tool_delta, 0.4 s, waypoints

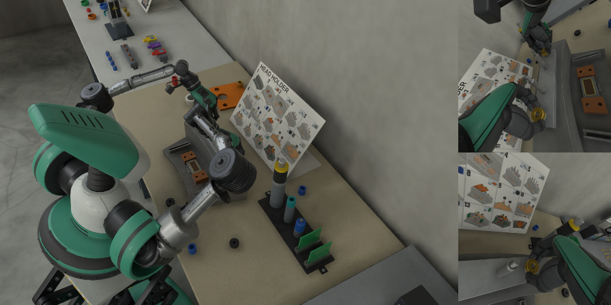R -4 1007 905, 1 100 1, 99 -1 -14, 24, tips 15 28 124, 24 67 125, 6 68 125, -9 41 57, -22 41 52. L -97 1005 1092, 0 100 0, -84 0 54, 25, tips 18 -27 124, 23 -66 125, 6 -66 125, -10 -40 58, -22 -40 52. Base. Camera 1168, 0 74 67, 100 1 0

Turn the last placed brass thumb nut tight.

R500500500500499447506t499497500i500503500m500503500r500500501l500499501 L498499501500500448506t499504500i500498500m500497500r500501501l500501501 B500500500
